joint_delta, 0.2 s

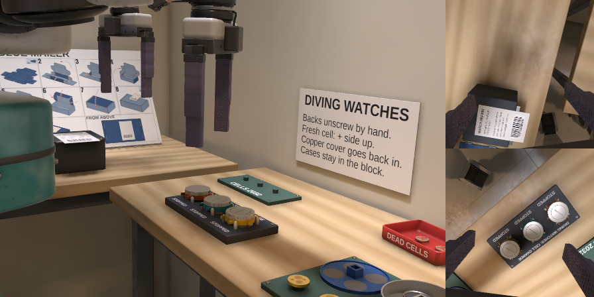R joints 101 43 -89 120 -79 93 145, 370 -148 153, 1 1 -100, 92 39 1, 128. L joints 101 40 -90 82 98 -98 43, 526 234 181, 0 0 -100, 0 -100 0, 128. Torso joints 341. Base. Camera -191 -619 277, 77 61 -20, 62 -78 3

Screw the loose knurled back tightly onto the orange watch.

R502505501506504506496500 B500500500
